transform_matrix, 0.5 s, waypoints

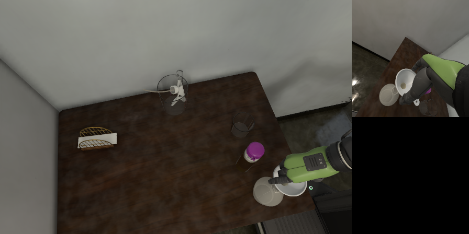R 356 -180 257, -2 1 -100, 99 -12 -2, 56, tips 15 -2 125, 15 95 126, 7 43 69, -10 41 62. Camera 644 -120 898, -5 -43 -90, -98 20 -5
matrix: 0.122 0.992 -0.018 0.356 0.993 -0.122 0.009 -0.180 0.007 -0.019 -1.000 0.257; gripper: 0.056; thumb: 0.015 -0.002 0.125; index: 0.015 0.095 0.126; middle: 0.007 0.043 0.069; ring: -0.010 0.041 0.062

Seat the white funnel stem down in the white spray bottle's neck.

matrix: 0.108 0.994 0.004 0.355 0.994 -0.108 0.017 -0.176 0.017 0.002 -1.000 0.250; gripper: 0.041; thumb: 0.015 0.002 0.125; index: 0.015 0.091 0.126; middle: 0.007 0.043 0.070
